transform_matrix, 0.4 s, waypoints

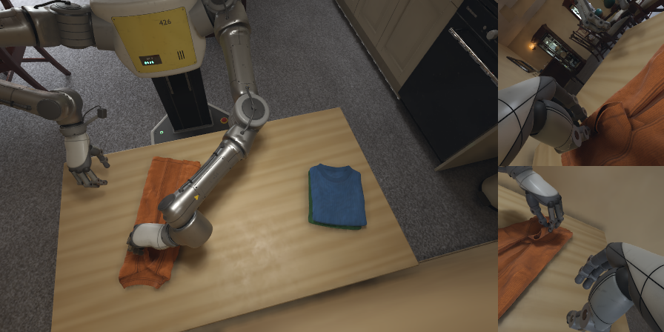R 474 -252 113, 7 12 -99, 96 -27 4, 43, tips 14 21 134, 25 81 135, 7 81 135, -11 82 131. L 712 -155 55, 10 -38 -92, 32 89 -33, 0, tips 18 -48 132, 25 -63 135, 6 -60 134, -11 -57 132. Base. Camera 926 111 871, -44 11 -89, 23 97 0
right matrix: 0.260 0.963 0.072 0.474 0.956 -0.267 0.125 -0.252 0.139 0.036 -0.990 0.113; gripper: 0.043; thumb: 0.014 0.021 0.134; index: 0.025 0.081 0.135; middle: 0.007 0.081 0.135; ring: -0.011 0.082 0.131
left matrix: -0.943 0.318 0.100 0.712 0.260 0.889 -0.377 -0.155 -0.208 -0.329 -0.921 0.055; gripper: 0.000; thumb: 0.018 -0.048 0.132; index: 0.025 -0.063 0.135; middle: 0.006 -0.060 0.134; ring: -0.011 -0.057 0.132
base: 0.000 0.000 0.000

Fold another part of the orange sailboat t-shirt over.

right thumb: 0.014 0.022 0.134; index: 0.025 0.080 0.135; middle: 0.007 0.080 0.135; ring: -0.011 0.081 0.131
left matrix: -0.943 0.317 0.099 0.710 0.260 0.889 -0.378 -0.162 -0.208 -0.331 -0.921 0.053; gripper: 0.031; thumb: 0.015 -0.027 0.134; index: 0.025 -0.074 0.135; middle: 0.006 -0.074 0.135; ring: -0.011 -0.074 0.131
